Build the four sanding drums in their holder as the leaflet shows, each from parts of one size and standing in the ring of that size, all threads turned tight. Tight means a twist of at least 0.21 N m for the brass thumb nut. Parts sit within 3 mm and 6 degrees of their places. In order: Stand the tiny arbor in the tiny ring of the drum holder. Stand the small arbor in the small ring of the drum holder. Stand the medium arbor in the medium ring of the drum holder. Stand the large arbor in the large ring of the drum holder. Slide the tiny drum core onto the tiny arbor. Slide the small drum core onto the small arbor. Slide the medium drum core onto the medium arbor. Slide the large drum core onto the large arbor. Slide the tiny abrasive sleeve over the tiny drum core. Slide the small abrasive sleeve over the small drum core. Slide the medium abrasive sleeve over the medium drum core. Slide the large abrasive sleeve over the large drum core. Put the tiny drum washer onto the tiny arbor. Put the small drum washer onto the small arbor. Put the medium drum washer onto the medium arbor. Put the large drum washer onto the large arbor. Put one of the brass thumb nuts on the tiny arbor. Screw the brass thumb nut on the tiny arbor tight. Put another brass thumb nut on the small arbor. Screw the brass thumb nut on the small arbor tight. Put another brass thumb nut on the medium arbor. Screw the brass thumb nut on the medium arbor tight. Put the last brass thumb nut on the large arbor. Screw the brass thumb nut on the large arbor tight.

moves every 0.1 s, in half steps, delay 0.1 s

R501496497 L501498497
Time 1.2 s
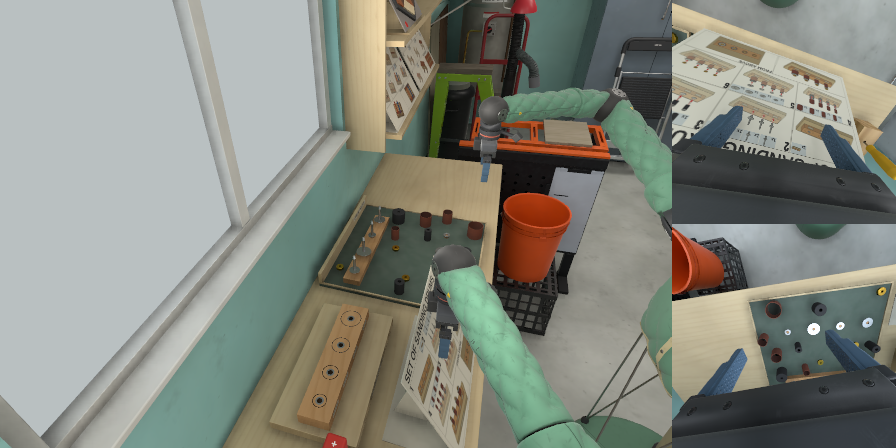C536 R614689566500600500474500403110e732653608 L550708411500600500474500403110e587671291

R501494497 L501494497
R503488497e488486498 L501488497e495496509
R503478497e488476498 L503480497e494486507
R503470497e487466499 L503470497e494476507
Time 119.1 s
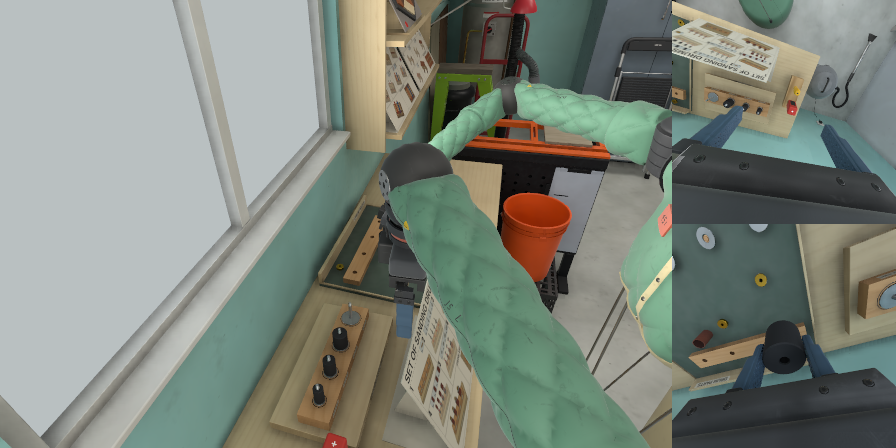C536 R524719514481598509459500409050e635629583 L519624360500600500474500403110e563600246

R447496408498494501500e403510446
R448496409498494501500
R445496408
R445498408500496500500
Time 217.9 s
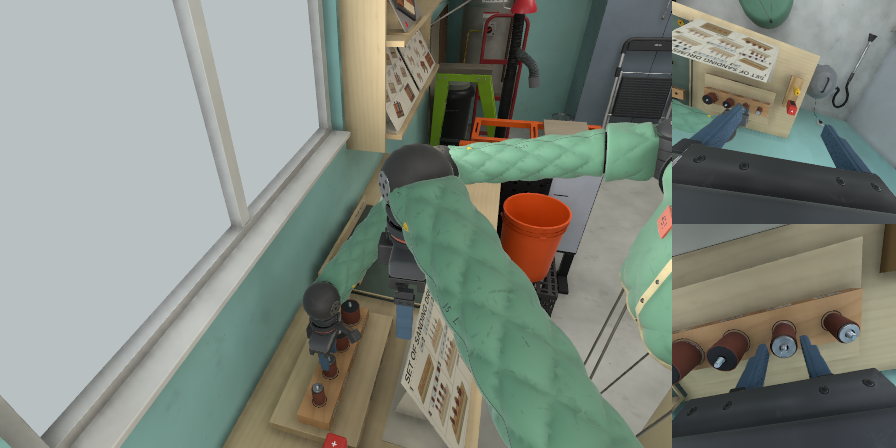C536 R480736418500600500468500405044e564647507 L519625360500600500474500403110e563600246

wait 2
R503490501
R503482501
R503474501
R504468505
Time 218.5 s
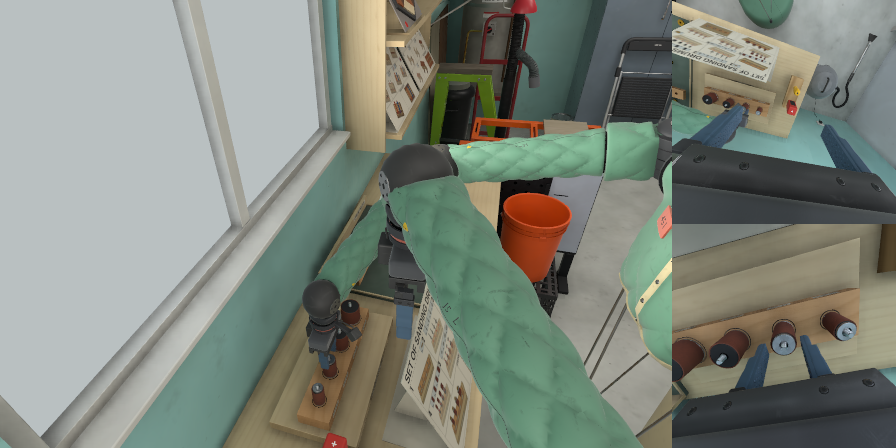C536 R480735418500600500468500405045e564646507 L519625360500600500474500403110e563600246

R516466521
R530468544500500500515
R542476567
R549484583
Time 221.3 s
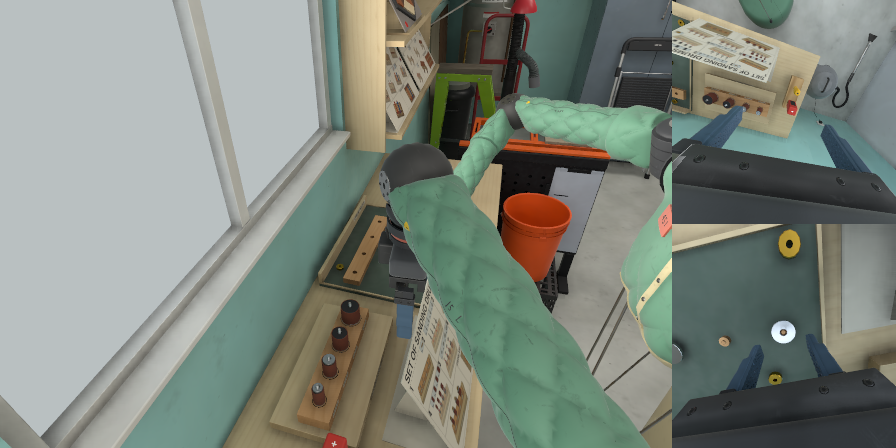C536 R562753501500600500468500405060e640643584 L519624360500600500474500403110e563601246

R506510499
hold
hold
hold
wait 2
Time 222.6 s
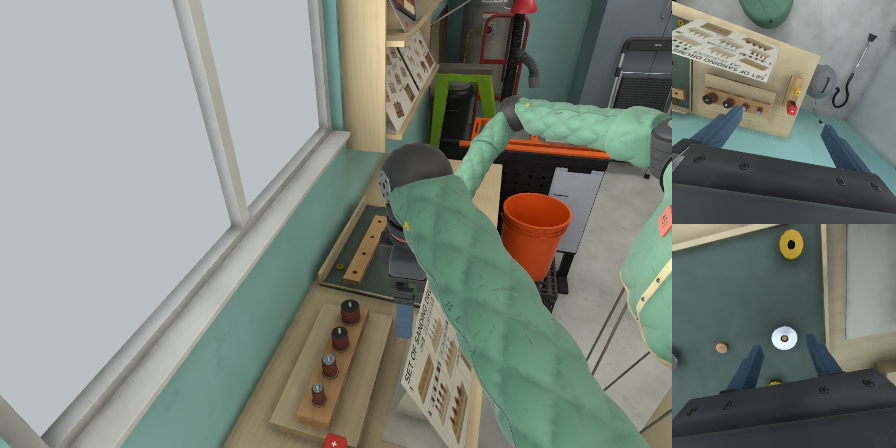C536 R562756501500600500468500405060e640645583 L519624360500600500474500403110e563601246

R501528497
R502522499
R503512501
hold
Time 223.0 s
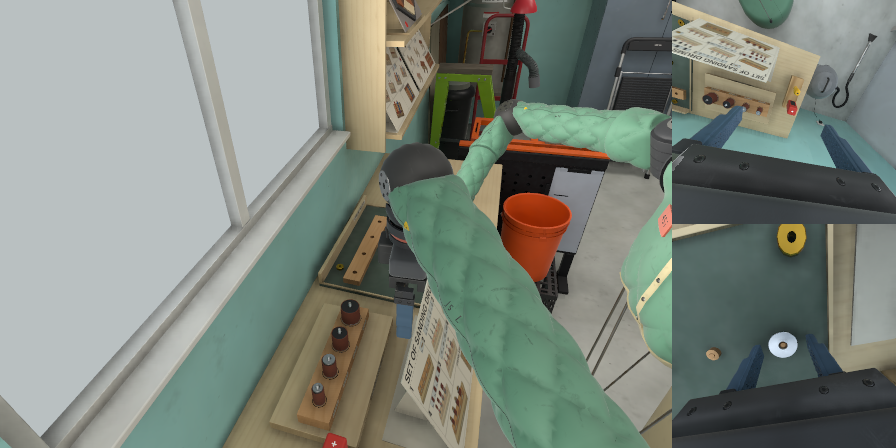C536 R562762500500600500469500405060e639648582 L519624360500600500474500403110e563601246

hold
R504498500500500500474
hold
hold
hold
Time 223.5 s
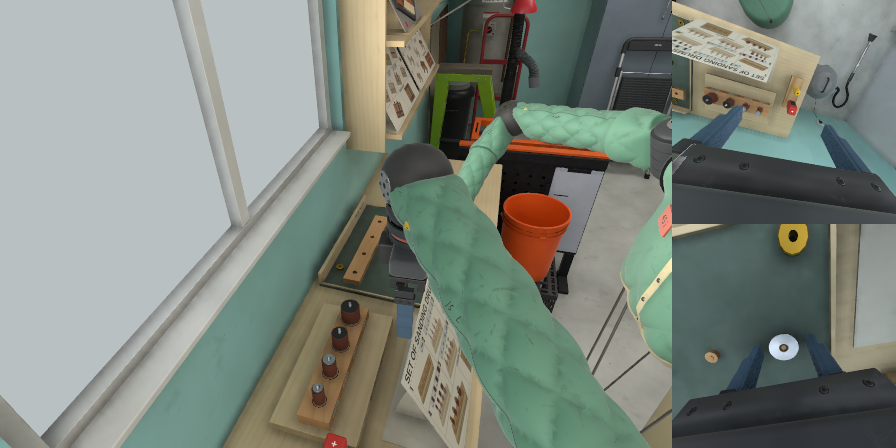C536 R562762500500600500469500405060e639648582 L519624360500600500474500403110e563601246

hold
hold
R502498499500500500492
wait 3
R503488501
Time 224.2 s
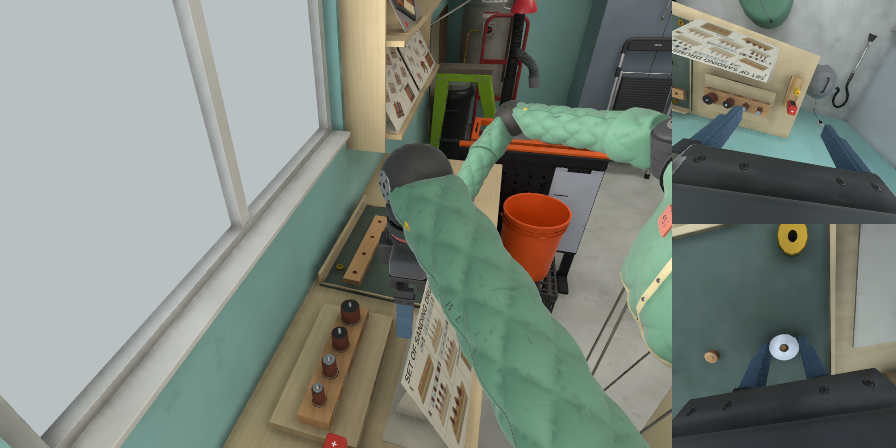C536 R562762500500600500469500405039e639648582 L519624360500600500474500403110e563601246

R501476502
R498460501
R494444496e490474502
R482426493
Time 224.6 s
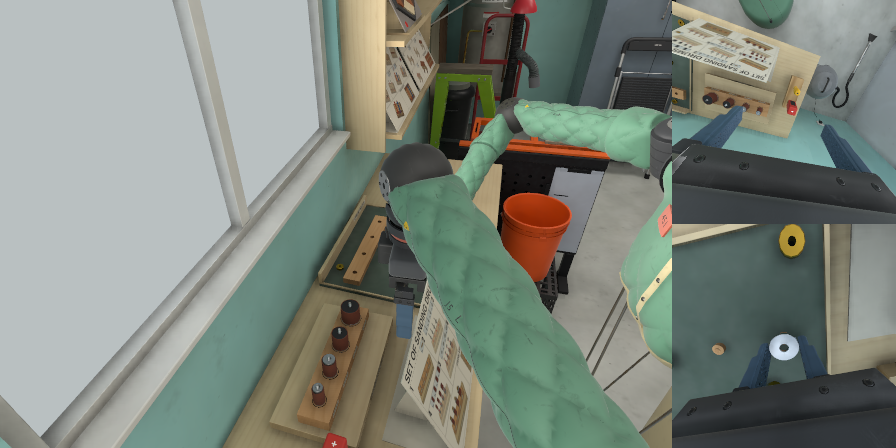C536 R562756501500600500469500405039e640646583 L519624360500600500474500403110e563601246

R466414491
R451414488
R437418486
R429430483
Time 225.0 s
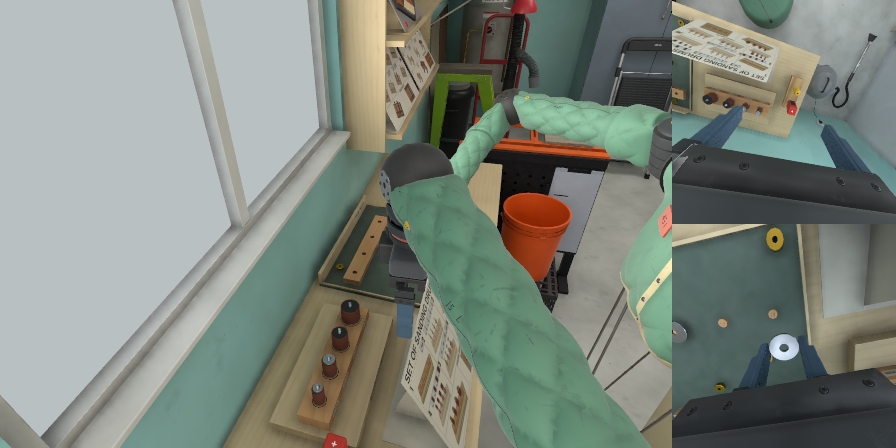C536 R553739498500600500469500405039e637639583 L519624360500600500474500403110e563601246

R423436479e433474472
R420442471
R421450464
R422458455
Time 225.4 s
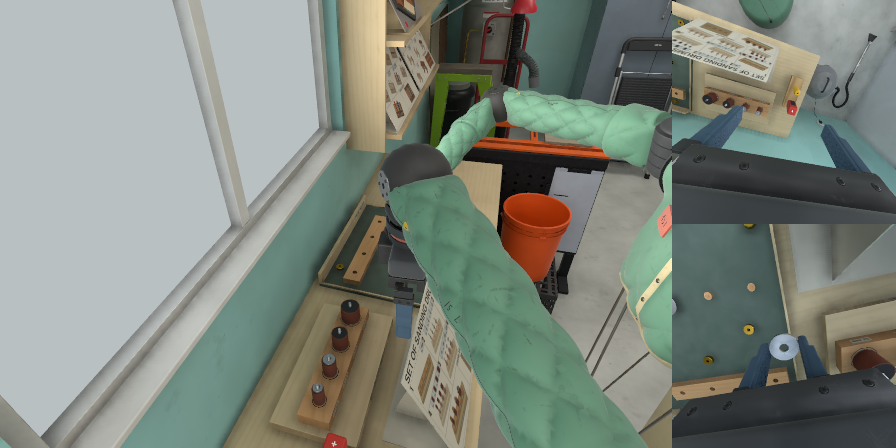C536 R535726493500600500469500405039e624633578 L519625360500600500474500403110e563601246

R422464447
R427472438
R430478430
R434484424e415504430
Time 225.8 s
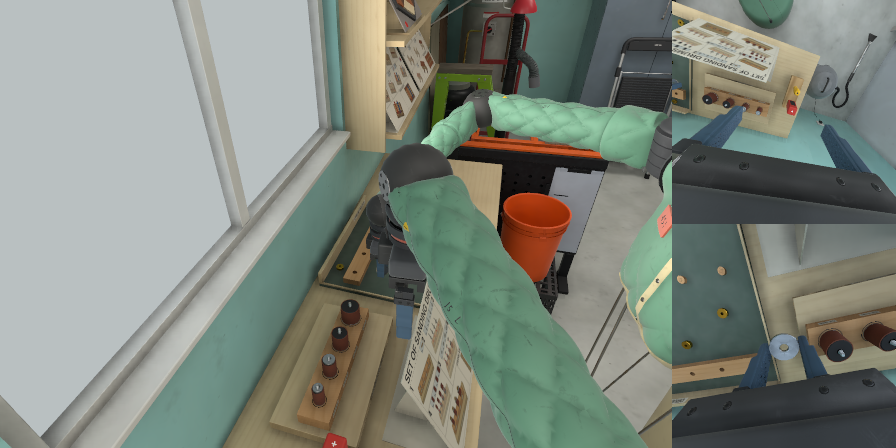C536 R518719480500600500469500405039e608632568 L519625360500600500474500403110e563601246

R436490423e418504427
R440494422
R444500422
R443504420499500503500
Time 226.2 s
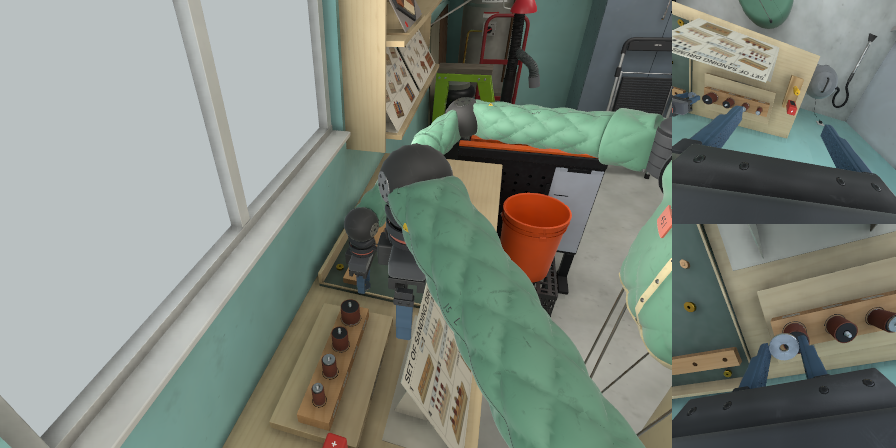C536 R504718463501600500469501405039e592632553 L519625360500600500474500403110e563601246

R444508422
R449516428
R454526435
R467534453
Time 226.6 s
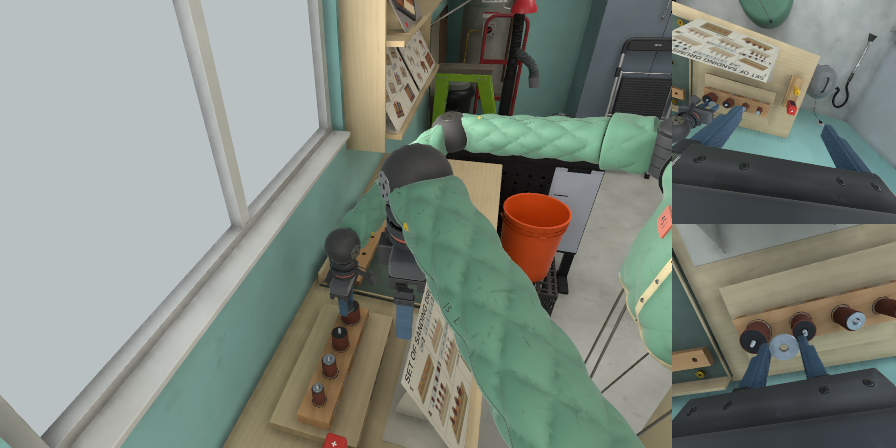C536 R491721446500600500469500405039e578635537 L519625360500600500474500403110e563601246

R481536471
R492532486
R498522496
R503510501
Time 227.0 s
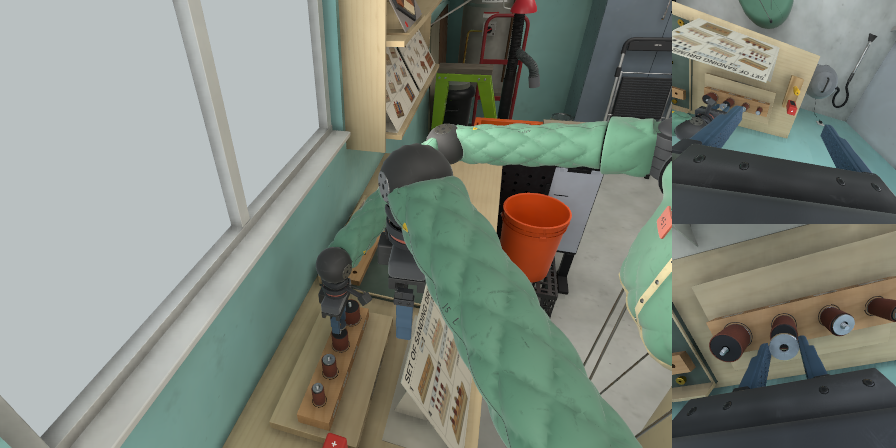C536 R487729440500600500469500405039e573641528 L519625360500600500474500403110e563600246

hold
hold
hold
R503498501
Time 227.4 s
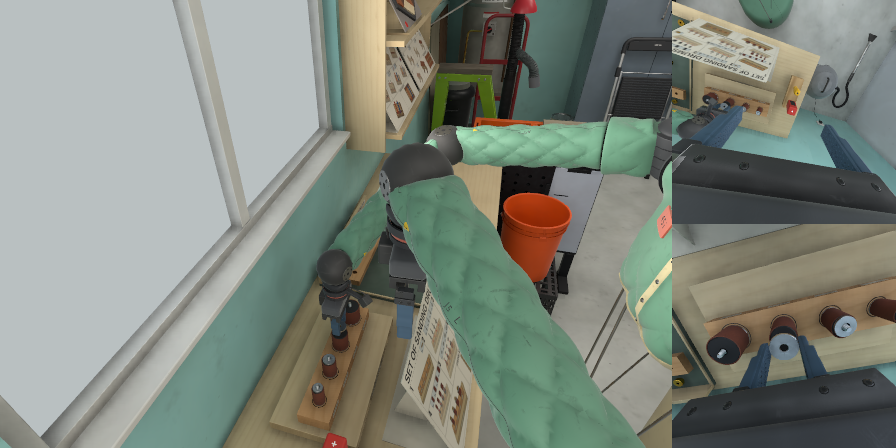C536 R487730440499600500469500405039e573642528 L519624360500600500474500403110e563600246

R503502501
R503506503
R503508503
R501506502
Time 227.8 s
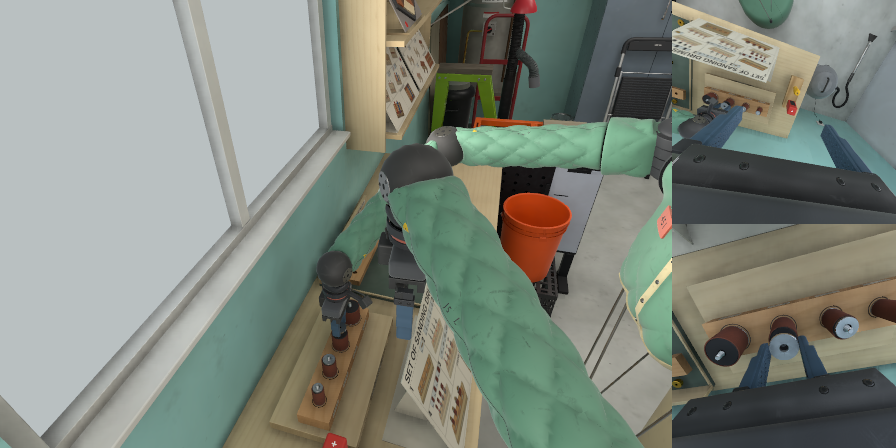C536 R487732440500600500469500405039e573642527 L519625360500600500474500403110e563600246

R503506501
R503508501
R503508501
R503508501
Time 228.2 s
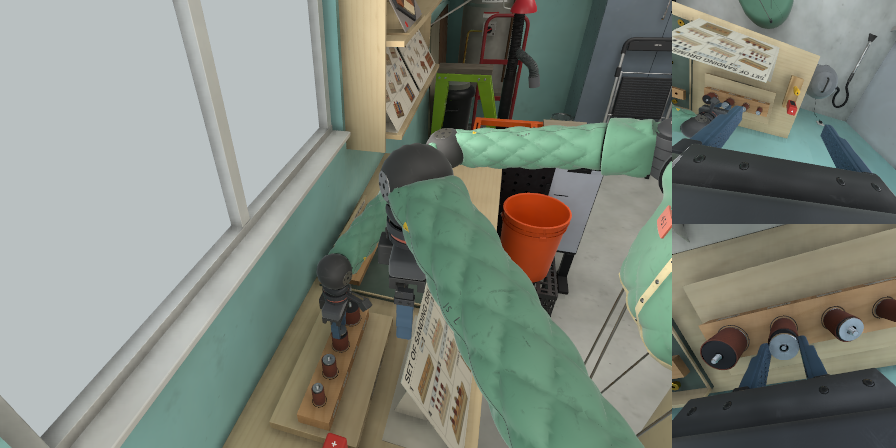C536 R487734440500600500469500405039e573644527 L519624360500600500474500403110e563600246

R503508501
R503508501
hold
hold
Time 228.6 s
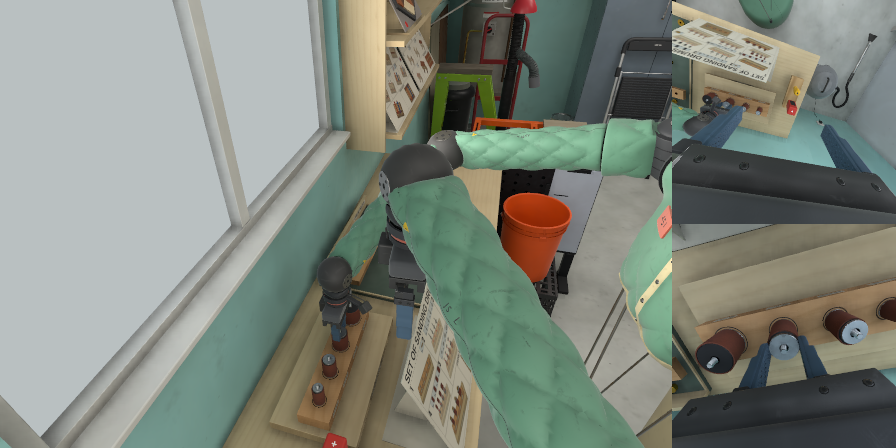C536 R487736440499600500469500405039e573645526 L519624360500600500474500403110e563600246

hold
R503498501500500500514
hold
hold
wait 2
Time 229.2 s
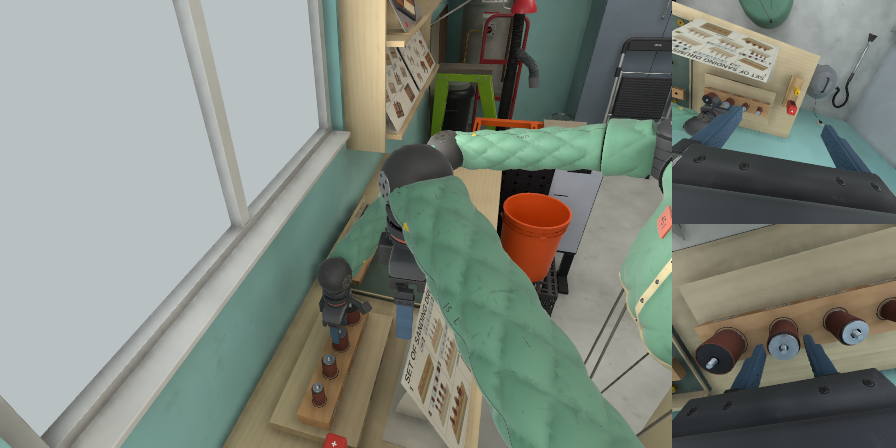C536 R486737440500600500469500405053e573645526 L519625360500600500474500403110e563600246

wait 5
R503496503
hold
hold
hold
R503490503
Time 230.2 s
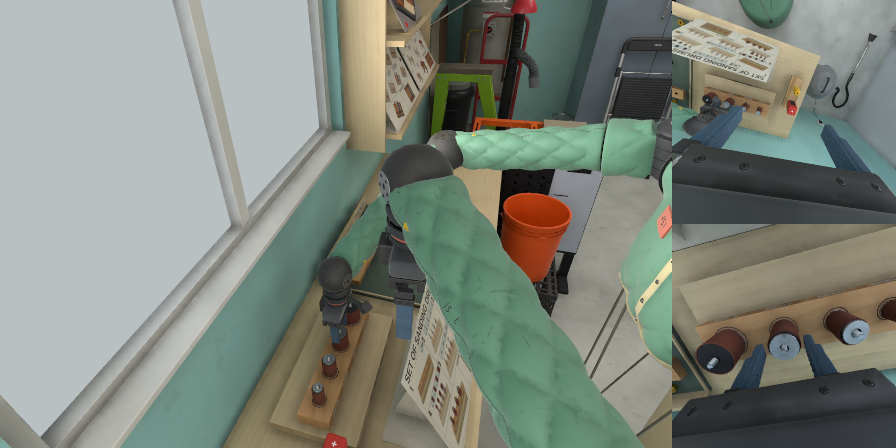C536 R487736440500600500469500405053e573645527 L519625360500600500474500403110e563600246

R503482503
R503472501
R506466504
R518464522
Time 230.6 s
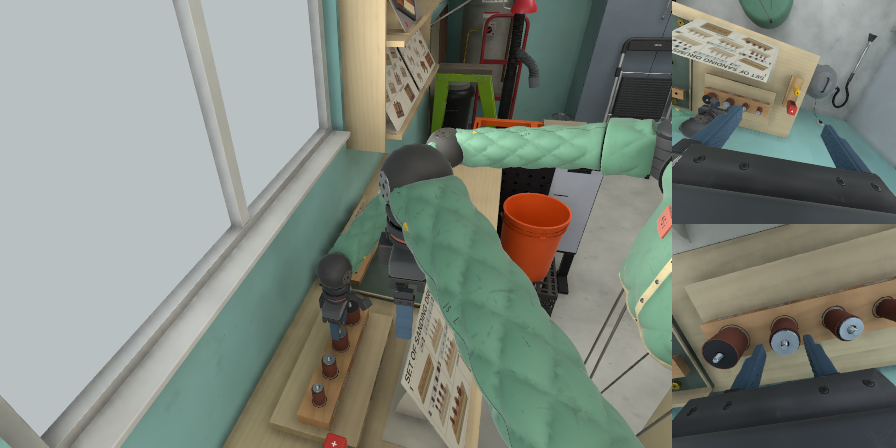C536 R487733440500600500469500405053e573643527 L519625360500600500474500403110e563600246

R534466544500500500517
R552476569e535486557
R565486583e547490567
R568490592e555492572
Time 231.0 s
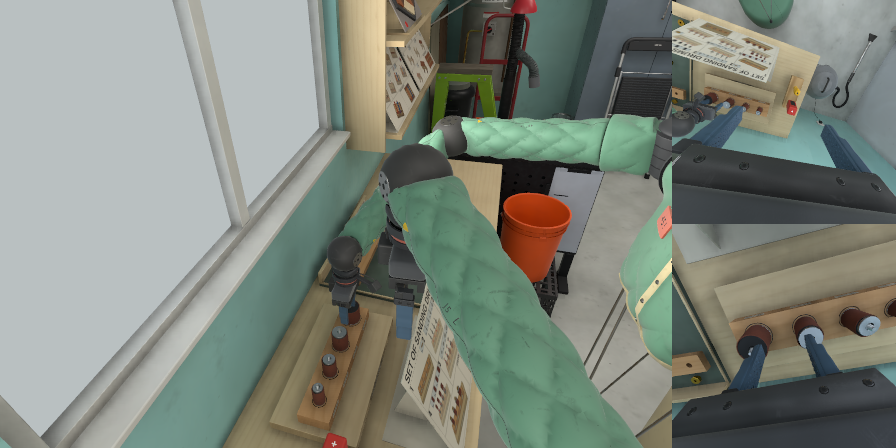C536 R493727449499600500469500405057e579639537 L519625360500600500474500403110e563600246

R568494592
R568498586
R569502588
R569504588
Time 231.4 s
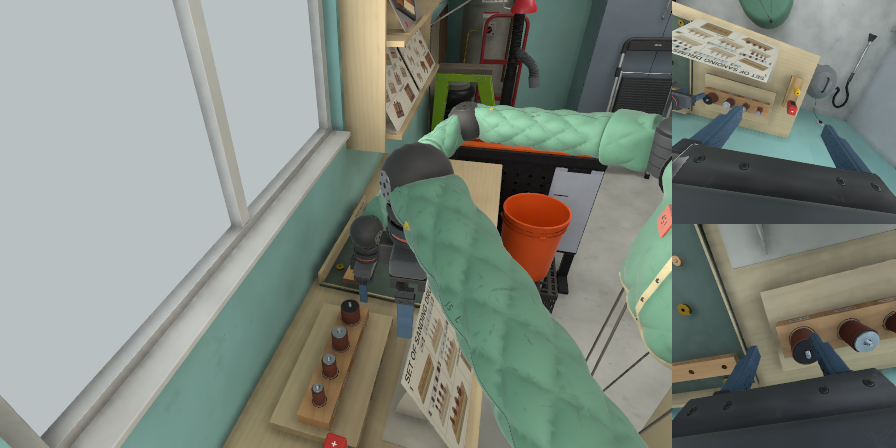C536 R510727471499600500469500405070e594636555 L519624360500600500474500403110e563600246

R571506587
R573510588e568500551
R573514588e572498550
R572518584e572500545
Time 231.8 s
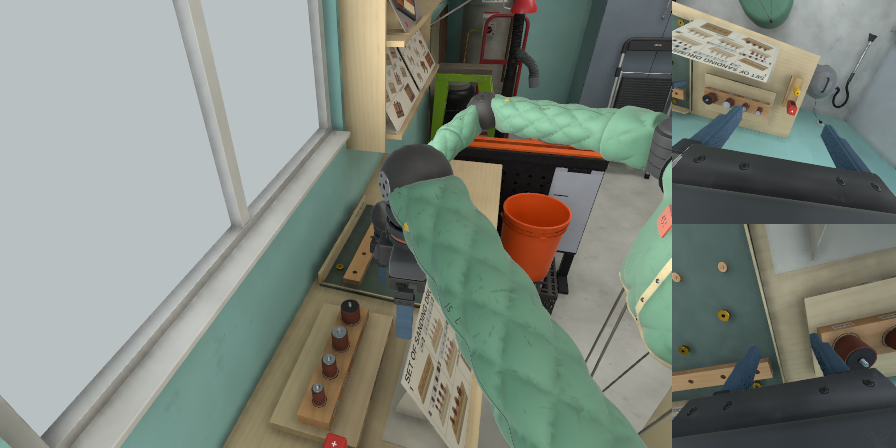C536 R525729490499600500469500405070e612635570 L519625360500600500474500403110e563601246

R572522580
R574528581
R573530577
R575534577
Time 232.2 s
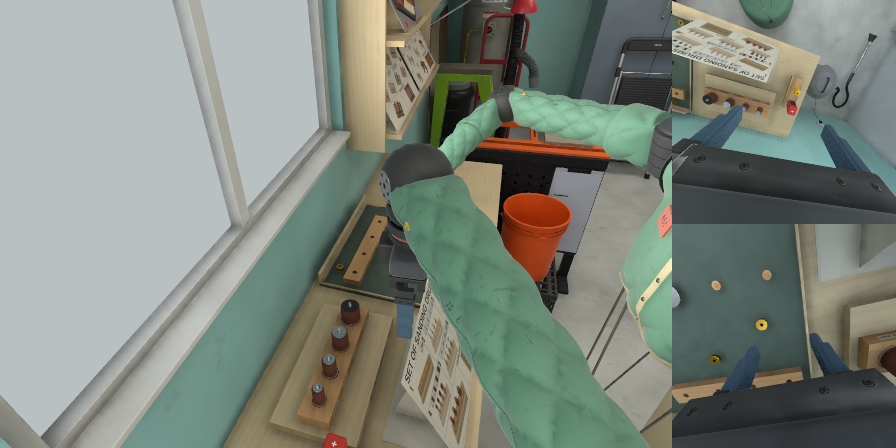C536 R540735508499600500469500405070e631635581 L519624360500600500474500403110e563601245

R573534573
R573534573e569502523
R577536576e567500519
R574536575e569498518
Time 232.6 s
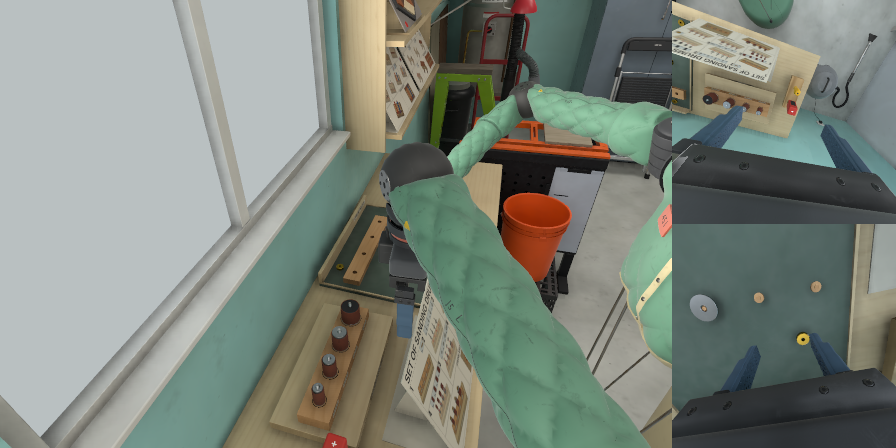C536 R556743524500600500469500405070e650635588 L519624360500600500474500403110e563601246

R573536573
R570534572
R565530563
R556526554
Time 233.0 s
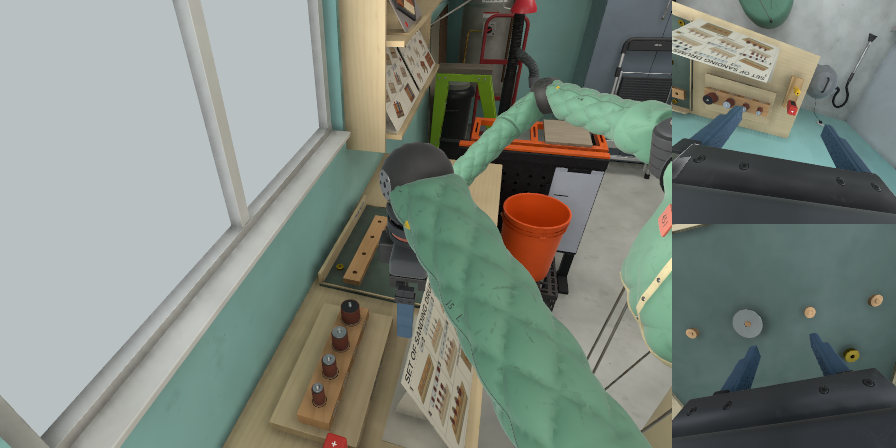C536 R572751540499600500469500405070e668635592 L519624360500600500474500403110e563601246

R546520545
R533514531501502497500
R521508519
R509502507500500500500
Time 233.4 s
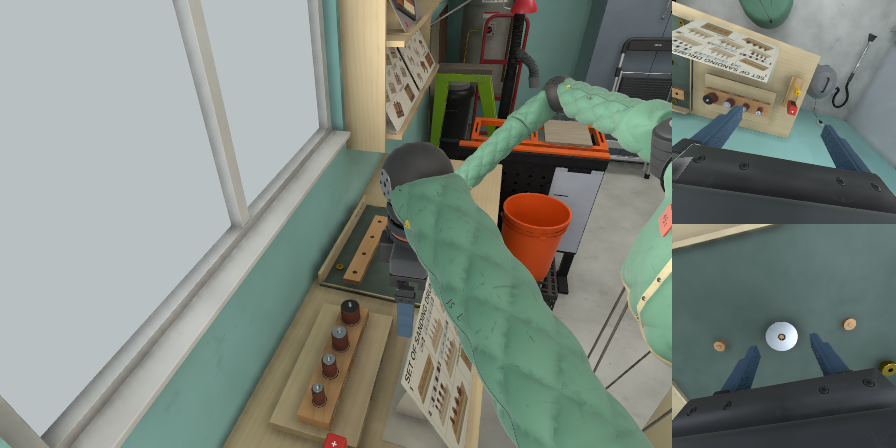C536 R581756549500600500468500405070e679634593 L519624360500600500474500403110e563601246

hold
hold
hold
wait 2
R500496496
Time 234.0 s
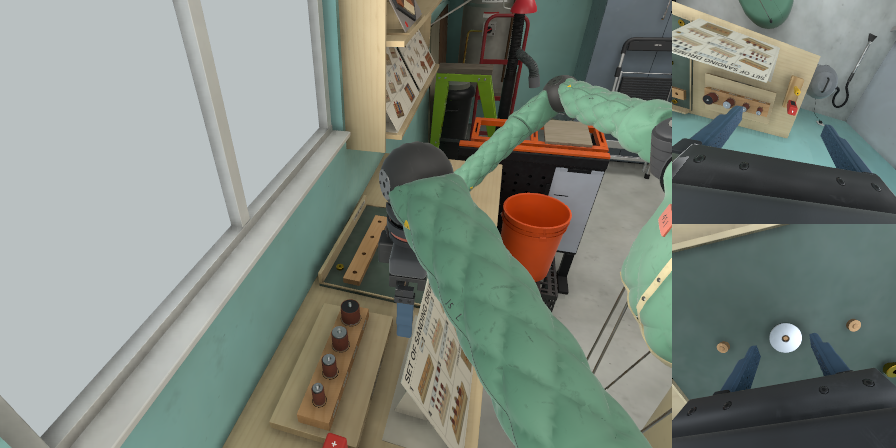C536 R581756550500600500469500405070e680634594 L519624360500600500474500403110e563601246

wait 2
R501496497
hold
R501498497
R501512497
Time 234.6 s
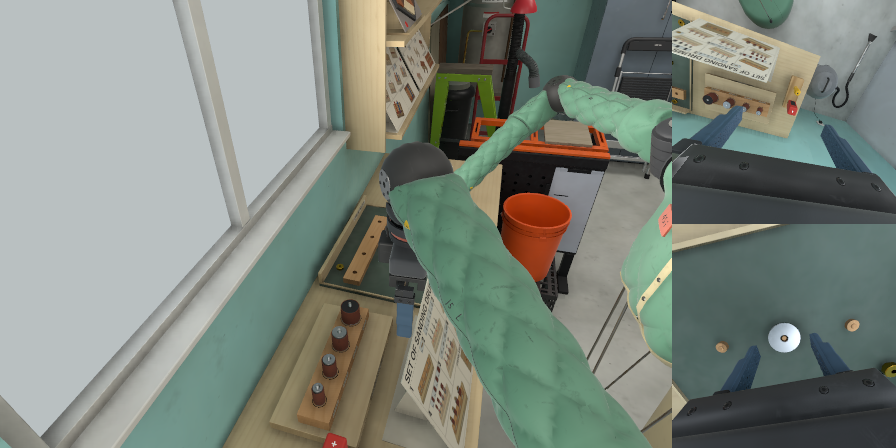C536 R581756550500600500469500405070e680634594 L519624360500600500474500403110e563601246

R503524497
R503526497
R501522497501500502500
hold
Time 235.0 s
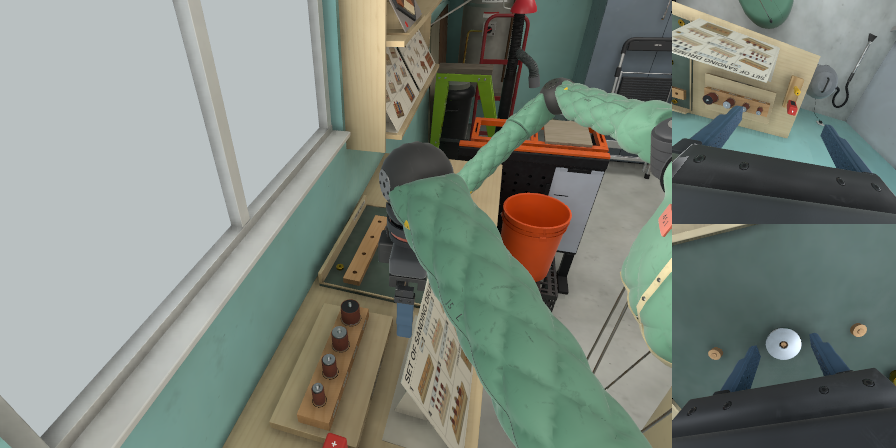C536 R581761549500600500469500405070e678636593 L519624360500600500474500403110e563601246

R502500499
hold
R504498498500500500474
hold
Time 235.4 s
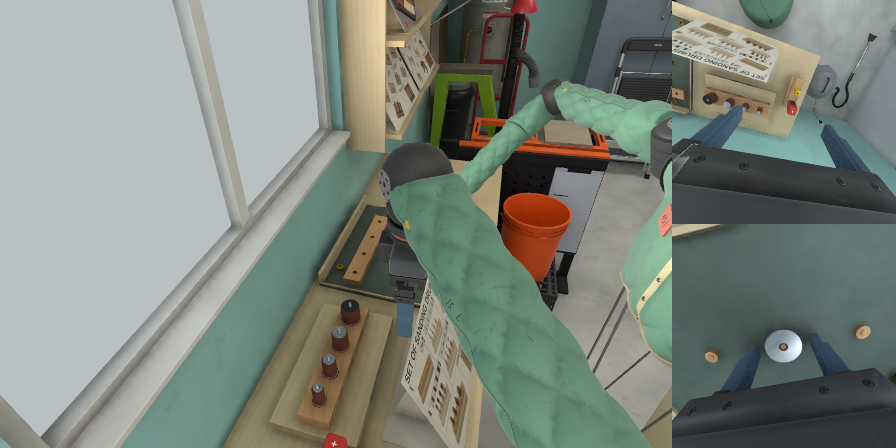C536 R581762549500600500469500405070e678637593 L519624360500600500474500403110e563601246

hold
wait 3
R501496497500500500492
hold
hold
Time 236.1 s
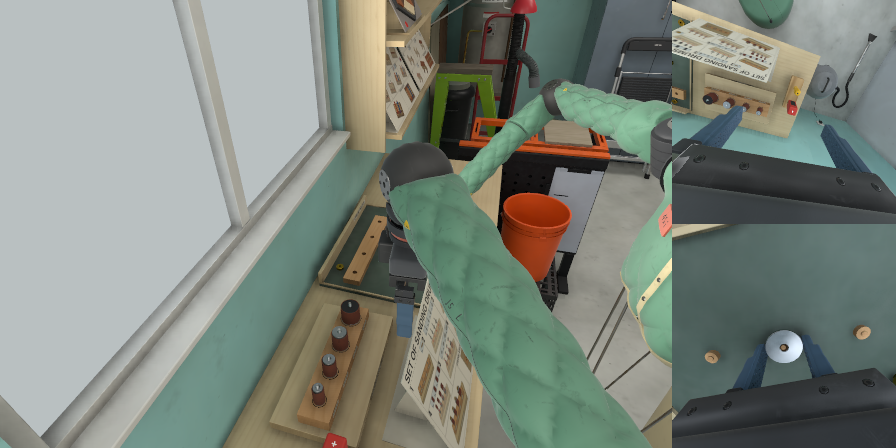C536 R581762549500600500469500405049e677637593 L519624360500600500474500403110e563601246

hold
R502486499
R499476498
R487468486e478492499
R474462470
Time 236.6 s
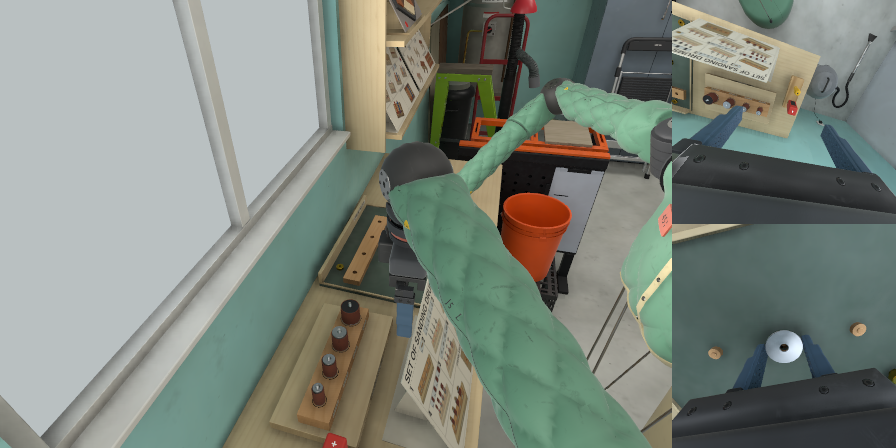C536 R581759549500600500469500405049e678636593 L519624360500600500474500403110e563601246

R455460452
R440460437
R433464431
R429466426e405504482
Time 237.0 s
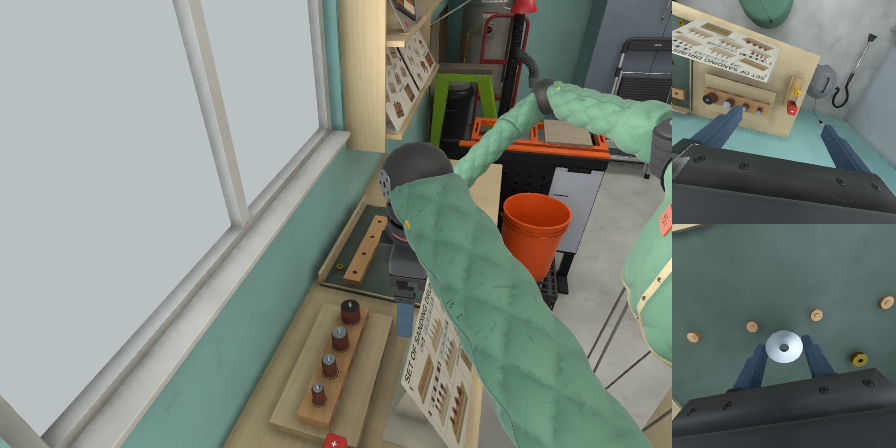C536 R570752538500600500469500405049e669636592 L519624360500600500474500403110e563601246

R431468427
R431468425
R431470427
R429470426
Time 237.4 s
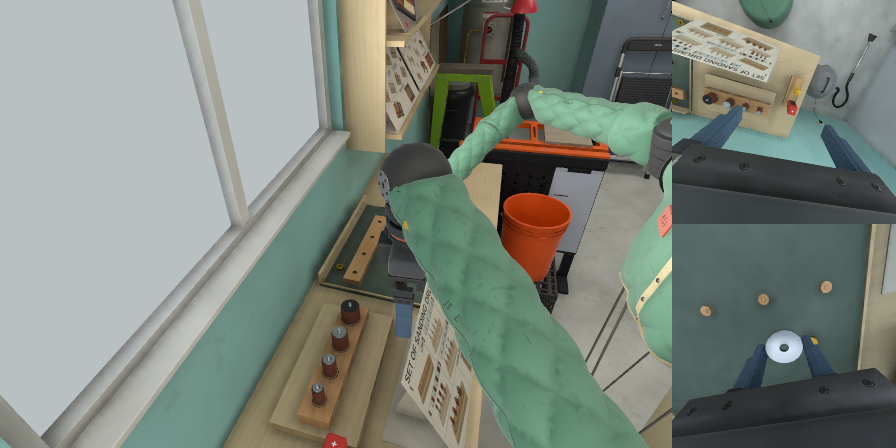C536 R556746525500600500468500405049e651636588 L519624360500600500474500403110e563601246

R430470430
R432470429e406502460
R431470427
R430470428
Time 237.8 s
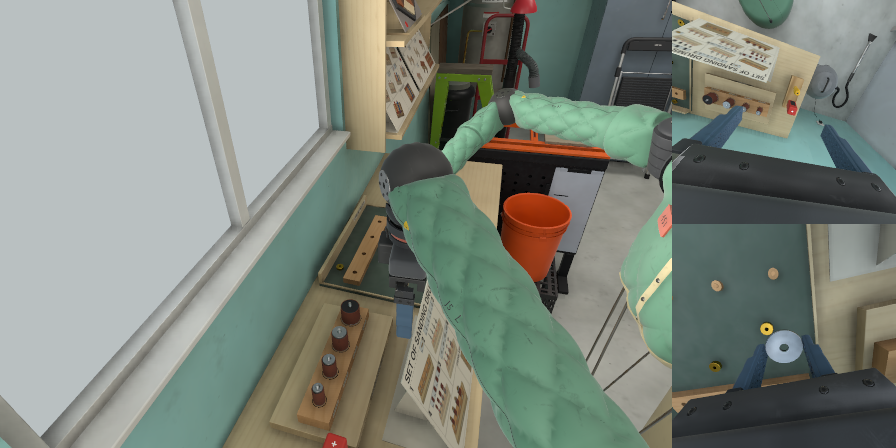C536 R538740507500600500469500405049e633637581 L519624360500600500474500403110e563601246

R430470428
R430470428
R430470428
R430472430e414498437
